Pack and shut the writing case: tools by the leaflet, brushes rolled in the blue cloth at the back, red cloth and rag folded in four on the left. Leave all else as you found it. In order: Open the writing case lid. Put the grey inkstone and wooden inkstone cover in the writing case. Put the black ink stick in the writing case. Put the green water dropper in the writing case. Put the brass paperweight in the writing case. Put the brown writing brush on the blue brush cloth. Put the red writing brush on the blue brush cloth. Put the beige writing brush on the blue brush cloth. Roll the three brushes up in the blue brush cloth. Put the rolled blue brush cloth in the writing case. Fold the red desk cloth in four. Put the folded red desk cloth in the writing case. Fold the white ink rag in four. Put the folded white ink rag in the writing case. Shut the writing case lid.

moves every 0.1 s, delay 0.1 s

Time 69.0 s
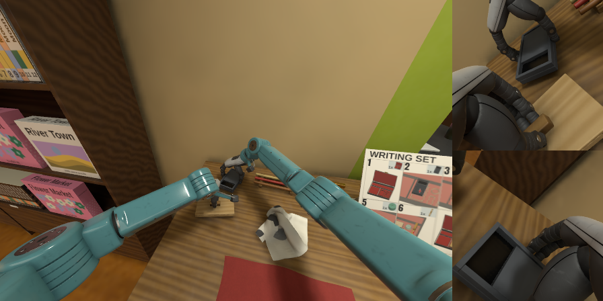C532 R507617386500600500412500548069t515505624i522589625m505590625e557568311 L489614349500600500497500400010t515467624i521442625m505442625e429568281 E486532

R499482500 L500485500
R500484500 L500486499
R500487500 L500488499
R500490500 L500491500
hold
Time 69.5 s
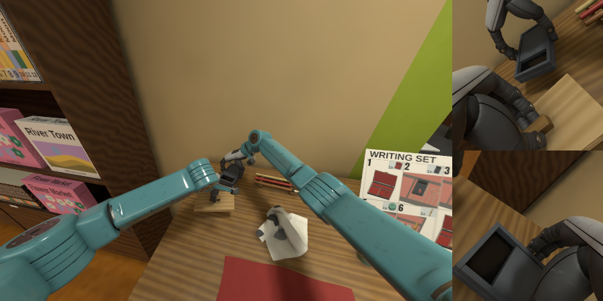C532 R507609386499600500412500548069t515505624i522589625m505590625e558566312 L489607349500600500497500400010t515467624i521442625m505441626e428564282 E486532

Lt502478491i499514494m500509496
R500498500
hold
R501497499 L500499499t502476491i499514494
R504492496500503500500 L498494497
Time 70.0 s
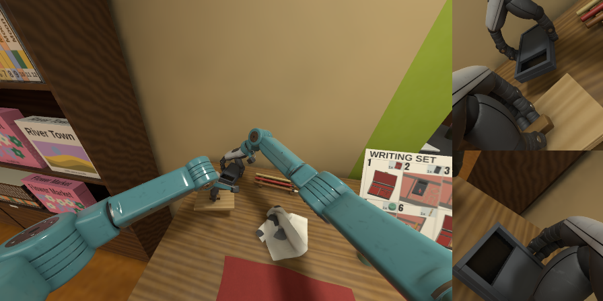C532 R507608386499600500412500548069t515505624i522589625m505590625e559566312 L489606349500600500497500400010t515467624i521442625m505441625e428564282 E486532

R508486492500506499500 L495489496500501501500t502475490i499515494
R511481489500509499500 L492485494
R513478487501511500500 L490482492500502500500
R516476485500513500500e530504494 L489480490500502500500
R518474483500514500500e530502494 L488479489500502500500
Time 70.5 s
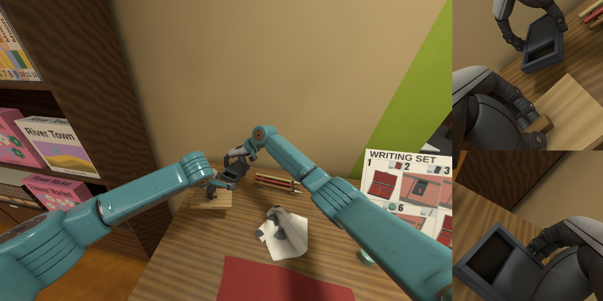C532 R511601382500600500419500559069t515505624i522589625m505590625e568569310 L486600346500600500496500400010t515467624i522442625m505441625e424562282 E486532

R519475482500515500500e528501493 L487479488500503500500
R519477481500515500500e526501492 L486479488
R520480480500515500500e524500491 L485481488499502500500
R521484480500516500500 L484482487499503500500t503475491
R522487480499516500500 L483484486500503500500
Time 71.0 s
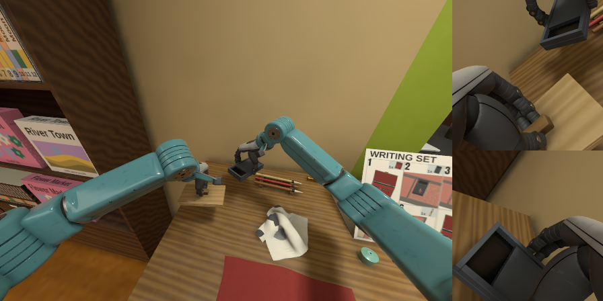C532 R521590372500600501438499578069t515505624i522589625m505590625e583570306 L479589340500600500491500400010t515467624i522442625m505441625e415558280 E486532

R522489479499516500500 L482486485500503500500
R523490479500516500500 L481489484500504500500e478493490
R523491479500516500500 L481491484500505500500t503476491i498514494
R523491479500516500500 L480492483499506501500
R523492479499516500500 L480492483499506500500t503478491
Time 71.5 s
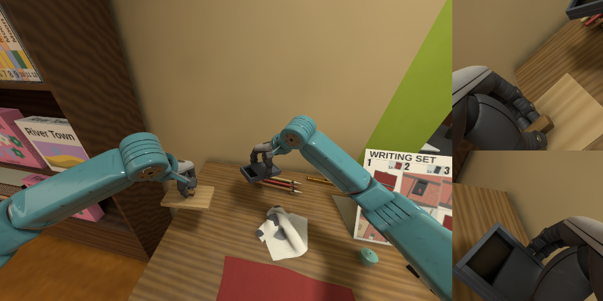C532 R533585362500600501464499593069t515505624i522589625m505590625e594571301 L470583333500600501484501401010t516467624i521442625m505441625e403555275 E486532

R523492479499516500500 L480493483499507500500i500514495
R524493479500516500500 L480494483500507500500t502478492
R524493479500516500500 L480495483500506500500t502477491
R524494478499516500500e520490489 L480495483500506500500
R524494478499515499500e525481488 L480495482499506500500
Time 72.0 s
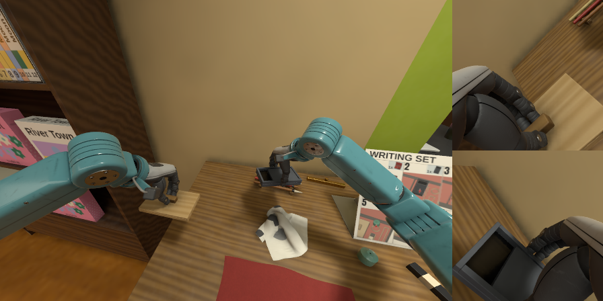C532 R546581350500600501493499600069t515505624i522589625m505590625e603570294 L459579324500600501473501404010t516467624i522442625m505442625e391555266 E486532

R525495478500516499500e526475487 L480496482499506500500
R526496477500516500500e525478484 L480497482500506500500
R526496477500516500500e523479483 L480497483500505500500
R524496479499515500500i499484500m499490499e519482484 L481498484499505500500
R521497481499513500500e515486485 L483499486499505500500t502478492
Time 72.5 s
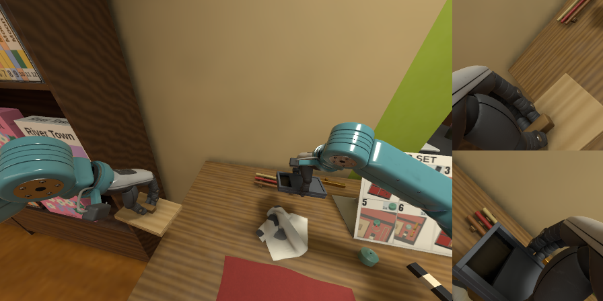C532 R559580338500600501522499598069t515505624i522589625m505590625e616559286 L448577314500600501462501407010t516467624i522442625m505442625e381554255 E486532

R517498485499510500500 L486499488500504500500
R513498489500508499500t502525498 L490499491500502500500
R507498494t502526498 L494500495
Ri500483500
R500499500499500500500t501527497i500483499m500490499
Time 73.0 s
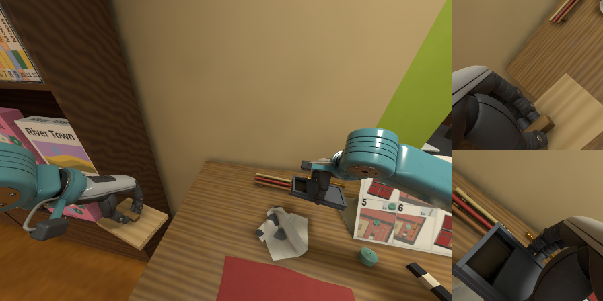C532 R567579331500600501538499592069t516505624i521589626m504589625e622554280 L442577309500600500457500410010t516467624i522442625m505442625e376553247 E486532

Rm500489499
R500498500t500529497i500482499 L500499500
R501493499e499498500 L500495499e502498500
R501485499501500500500t500527497i500483499e498494499 L500487499e504495499
R500477499e496490499 L500479499e506489499
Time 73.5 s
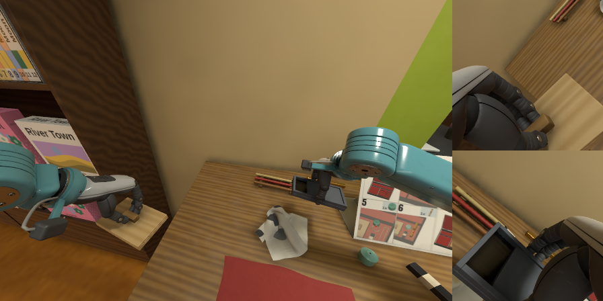C532 R568579331500600500538500592069t515505624i521589626m504589626e622555280 L442576309500600500457500410010t516467624i522442625m505442625e376553247 E486532

R499472499e494487501 L500474499501500501500e507485499
R500471499e494486501 L500472499e507482499
R500473500t501526498i500485500m501490499e494485500 L500474500e506482499
R500476500e495485500 L500477500e505482498
R500478500e495486499 L500479500e505483498
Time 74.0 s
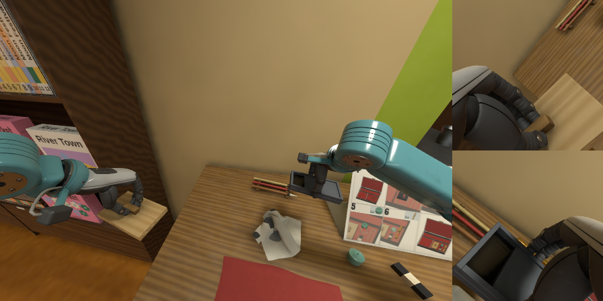C532 R566577336500600501538499592069t515505624i521589625m504589626e618559285 L441575314499600501457500410010t516467624i522442625m505442625e378557251 E486532

R499479500e495486499 L500480500e505484498
R500479500t501527497i499483499e495486499 L500480500e505485498
R500482500e495489499 L499484501e505487497
R500489500e496493497 L500491501499500500500e505492497
R499496501 L500498500e503499498
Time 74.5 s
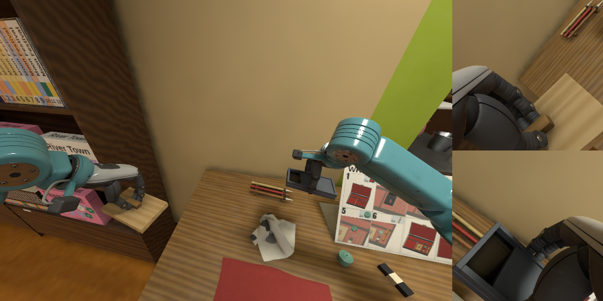C532 R565578340500600501538499592069t515505624i521589626m505589626e614563288 L439575318499600501457500410010t516467624i522442625m505442625e380560254 E486532

hold
hold
hold
hold
B497498496
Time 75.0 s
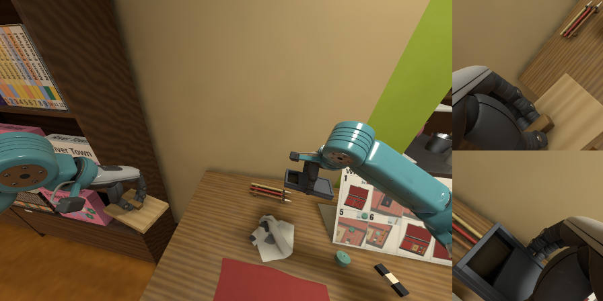C532 R565580341500600501538499592069t515505624i521589625m505589626e614565288 L439577319499600500457500410010t516467624i522442625m505442625e381562254 E486532

B488493483
B476487466
Rt501526498i499484500 B466482450
B458478440
B455477436
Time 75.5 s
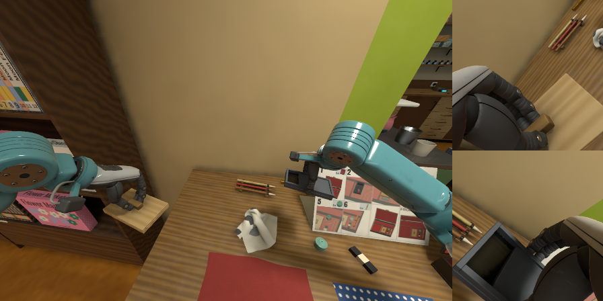C532 R565580341500600501538499592069t515505624i521589626m505589626e614565288 L439577318499600500457500410010t516467624i522442625m505442625e381562254 E486532

B456478438
Rt502529497i500482499m500489498 Lt502479492m500507497 B462481445
Rt502530496i500481499 B471485458
Rm500488498 B483490474
L497501502500500499500 B494495489
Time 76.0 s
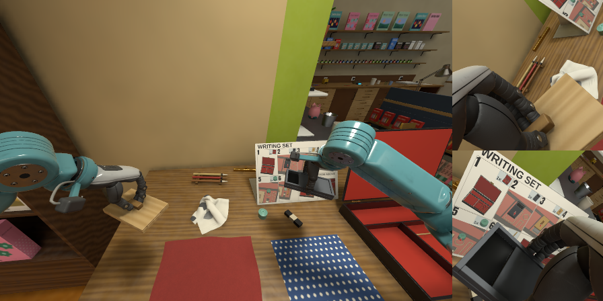C532 R565580341500600501538499592069t515505624i521589626m504589625e613565289 L439577319499600500457500410010t516467624i522442625m505442625e380562255 E486532

Rt502529497i499482499m500489499 B501492493
B503482485
R503499500t501527497i499483499m500490499 B503468472
B503456462
Ri500484499 B502447454
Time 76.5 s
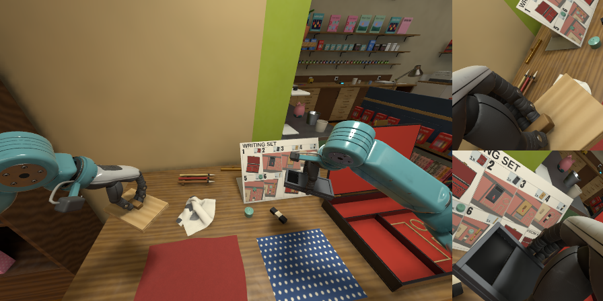C532 R565580341501600501538499592069t516505624i521589626m504589626e615565288 L439577319500600500457500410010t516467624i522442625m505442625e382562254 E486532

Rt500526498 B502441449
B502438446
Rt500525498i499485500m500491499 B502437444
B502438445
B503442449
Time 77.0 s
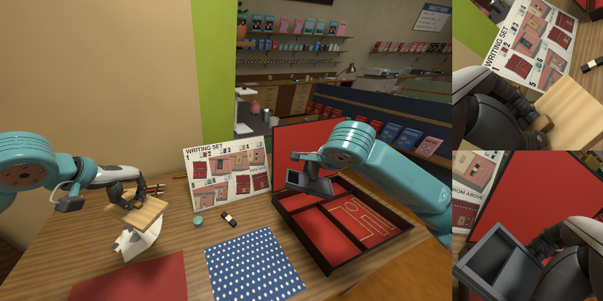C532 R565580341500600501538499592069t515505624i521589625m504589626e614565288 L439577319500600500457500410010t516467624i522442625m505442625e380562254 E486532

Rt501527497i500484499m500490498 B503448455
B502457462
B502468471
L498499498 B501479481
B501491492
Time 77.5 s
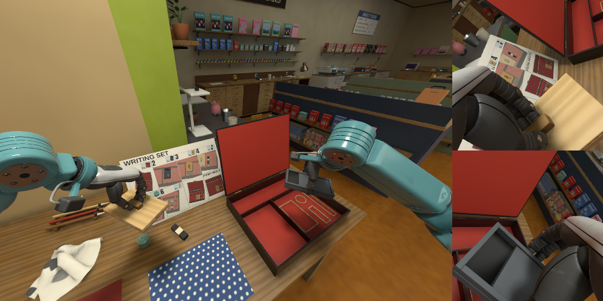C532 R565580341500600501538499592069t515505624i521589625m504589625e613565288 L439577319499600500457499410010t516467624i522442625m505442625e380562254 E486532

Rt501525498m500490499
hold
Rt501524498i500485500
Rm500491499
hold
